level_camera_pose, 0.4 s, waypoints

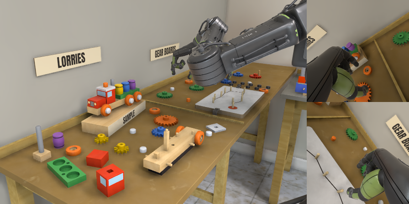R 325 341 1331, -6 99 8, -98 -7 17, 35, tips 15 12 125, 15 81 125, 6 44 74, -10 41 66, -22 39 59. L 113 272 1097, -11 99 6, 88 12 -45, 34, tips 14 -13 124, 14 -80 125, 6 -43 74, -10 -40 66, -21 -39 59. Base. Camera 1244, 0 34 94, 100 -1 0
R581585583494599508402493517035t500500500i500500500m500500500r500500500l500500500 L528568524489599506588512455034t500500500i500500500m500500500r500500500l500500500 B500500500

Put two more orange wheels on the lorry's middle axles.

R579585591498598518403494522038t500498500i500502500l500500499 L524571525484599496584511446038t501503500i501497500m500500499 B500500499
